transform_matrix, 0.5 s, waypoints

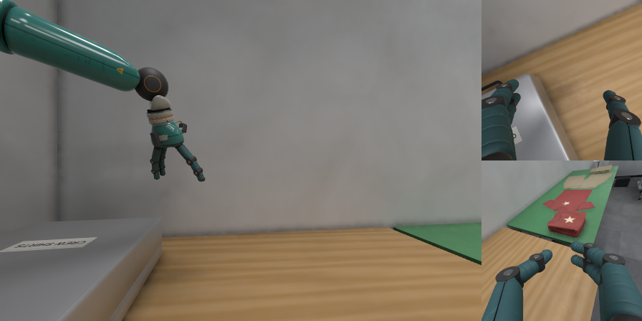R 618 -367 256, 84 -19 -50, -29 -95 -13, 28, tips 0 -23 145, 12 22 147, -12 22 147. L 452 493 278, 38 14 -91, 28 -96 -3, 126, tips 0 74 146, 12 -73 147, -12 -73 147. Base. Head 38 0. Camera 179 55 317, 79 62 0, 62 -79 0
right matrix: 0.450 -0.295 0.843 0.618 -0.257 -0.947 -0.194 -0.367 0.855 -0.129 -0.502 0.256; gripper: 0.028; thumb: 0.000 -0.023 0.145; index: 0.012 0.022 0.147; middle: -0.012 0.022 0.147
left matrix: 0.880 0.281 0.384 0.452 0.244 -0.959 0.143 0.493 0.409 -0.032 -0.912 0.278; gripper: 0.126; thumb: 0.000 0.074 0.146; index: 0.012 -0.073 0.147; middle: -0.012 -0.073 0.147
base: 0.000 0.000 0.000
head: 0.665 0.000

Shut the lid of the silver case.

right matrix: 0.449 -0.294 0.844 0.617 -0.257 -0.947 -0.193 -0.367 0.856 -0.130 -0.500 0.257; thumb: 0.000 -0.024 0.146
left matrix: 0.886 0.240 0.396 0.471 0.209 -0.970 0.121 0.446 0.414 -0.024 -0.910 0.287
